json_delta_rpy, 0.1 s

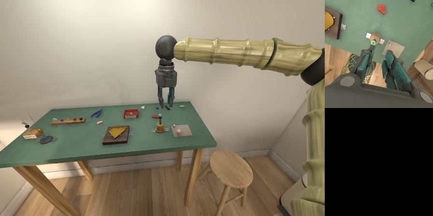R 643 -101 186, 0 0 -100, 9 -100 0, 29. Camera 139 -13 468, 84 -12 -53, -14 -99 0

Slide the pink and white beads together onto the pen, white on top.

{"arm": {"position": {"x": -8.1, "y": -15.9, "z": -8.7}}}
